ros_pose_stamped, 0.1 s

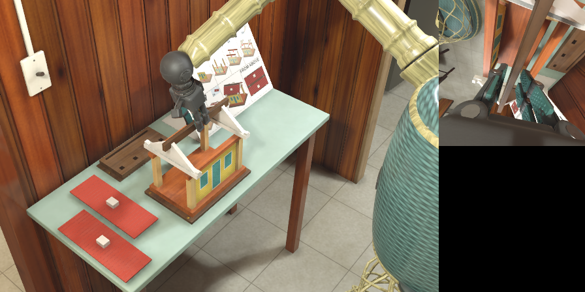R 735 -90 260, -8 -31 -95, 96 -28 1, 28. Camera 168 1061 1302, 30 -68 -67, -92 -40 0
pose: {position: {x: 0.7349, y: -0.0904, z: 0.2603}, orientation: {x: 0.790, y: 0.592, z: -0.128, w: 0.101}}
gripper: {position: 0.0283}

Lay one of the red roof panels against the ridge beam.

pose: {position: {x: 0.7357, y: -0.0894, z: 0.2850}, orientation: {x: 0.790, y: 0.592, z: -0.127, w: 0.100}}
